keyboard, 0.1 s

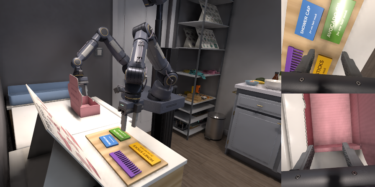R -396 344 1130, 20 94 -28, -81 0 -59, 60. L -35 338 673, -8 100 -3, 63 8 77, 56. Base. Camera 1271, 1 27 96, 100 -5 0

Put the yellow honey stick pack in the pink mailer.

L> d17 f3 s23 e3 l1
